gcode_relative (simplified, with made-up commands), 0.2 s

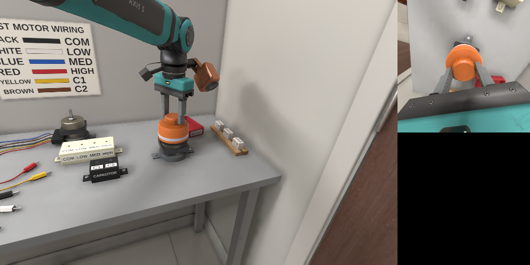R 389 -514 135, 0 0 -100, 95 30 0, 53. Camera -122 -231 389, 71 -53 -46, -57 -82 7

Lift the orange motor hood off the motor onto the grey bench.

G91 G1 X0.0 Y0.3 Z-0.9 A0.1 B0.1 C0.0 S42.2
